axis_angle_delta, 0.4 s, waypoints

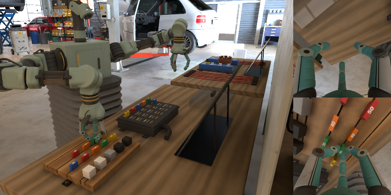R 483 -250 901, 0 0 -100, -97 -24 0, 2, tips 0 -13 145, 5 6 143, -5 6 143. L 360 441 1041, 0 0 -100, 24 -97 0, 71, tips 0 43 146, 37 -22 146, -37 -22 146. Base. Camera 1135 -645 1334, -65 68 -34, 72 69 -1

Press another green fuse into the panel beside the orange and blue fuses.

right position: -0.1 0.0 2.2; rotation: 0.45 -0.89 0.01 0.2; gripper: 4.5; thumb: 0.0 3.6 -2.9; index: -3.5 -2.3 -4.2; middle: 3.5 -2.4 -4.4
left position: 0.0 0.0 0.0; rotation: 0.35 -0.02 -0.94 0.7; gripper: 7.1; index: 0.0 0.0 0.0; middle: 0.0 0.0 0.0
base: 0.0 0.0 0.0
